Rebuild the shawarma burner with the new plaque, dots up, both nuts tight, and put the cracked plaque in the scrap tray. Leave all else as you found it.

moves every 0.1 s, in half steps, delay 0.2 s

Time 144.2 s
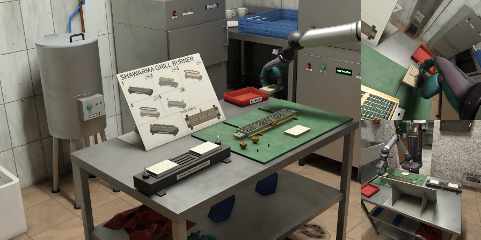C521 R589658750500600499437501578051t514514624i524580625m506580625r490543556l478542551e681589682

R438500623500508500500
R432502618500508500500
R428508613502506499500
R434528600503506501500
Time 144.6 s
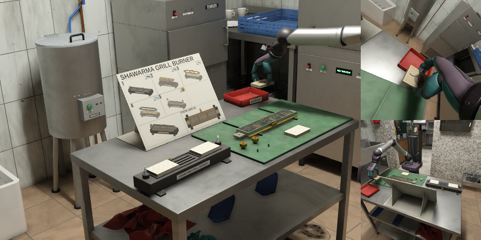C521 R581658770500600499440501580051t514514624i524580625m506580625r490543556l478542551e671601697

R442550587503506501500
R461564561
R478564538
R490546519
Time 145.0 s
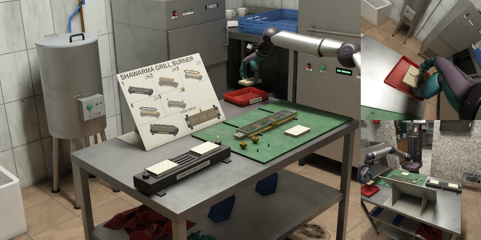C521 R571662787500600499443501582051t514514624i524580625m506580625r490543556l478542551e653620706

R498526507t502514498
R501510502
hold
hold
